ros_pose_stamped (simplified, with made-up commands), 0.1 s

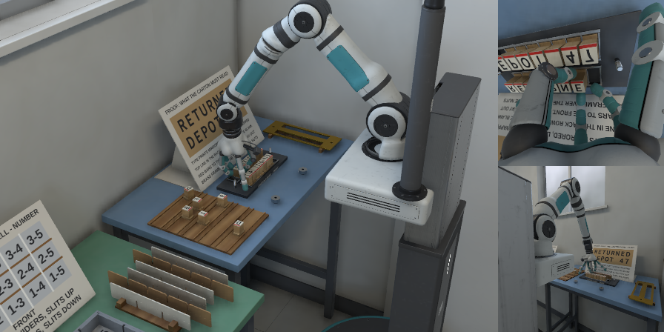R 559 -6 50, 0 -18 -98, 91 41 -8, 34, tips 0 -25 147, 104 -34 136, 15 20 147, -15 20 147, -105 -34 136. Base. Camera -392 1678 1220, 41 -76 -51, -88 -47 -1
pose: {position: {x: 0.5590, y: -0.0061, z: 0.0501}, orientation: {x: 0.539, y: 0.837, z: -0.077, w: 0.050}}
gripper: {position: 0.0341}
thumb: {thumb_x: 0.0000, thumb_y: -0.0249, thumb_z: 0.1468}
index: {index_x: 0.1041, index_y: -0.0336, index_z: 0.1362}
middle: {middle_x: 0.0146, middle_y: 0.0200, middle_z: 0.1467}
ring: {ring_x: -0.0150, ring_y: 0.0205, ring_z: 0.1467}
little: {little_x: -0.1046, little_y: -0.0339, little_z: 0.1360}
base: {forward: 0.0000, left: 0.0000, turn_left: 0.000}

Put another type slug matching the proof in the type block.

pose: {position: {x: 0.5591, y: -0.0056, z: 0.0522}, orientation: {x: 0.539, y: 0.837, z: -0.077, w: 0.050}}
gripper: {position: 0.0347}
thumb: {thumb_x: 0.0000, thumb_y: -0.0251, thumb_z: 0.1468}
index: {index_x: 0.1121, index_y: -0.0366, index_z: 0.1302}
middle: {middle_x: 0.0148, middle_y: 0.0205, middle_z: 0.1467}
ring: {ring_x: -0.0156, ring_y: 0.0214, ring_z: 0.1472}
little: {little_x: -0.1126, little_y: -0.0369, little_z: 0.1300}
base: {forward: 0.0000, left: -0.0001, turn_left: 0.000}
